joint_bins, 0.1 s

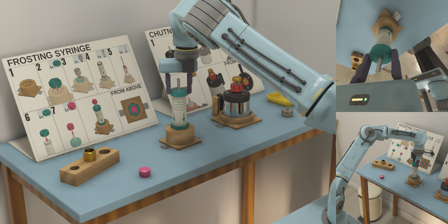R joints -19 59 -57 70 23 89 153, 688 -78 162, 1 1 -100, -58 -82 -1, 46. Torso joints 562. Base. Camera -460 888 644, 74 -58 -34, -62 -78 -3

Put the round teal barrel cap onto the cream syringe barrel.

125 130 121 130 132 131 138 131 128 128 128 128
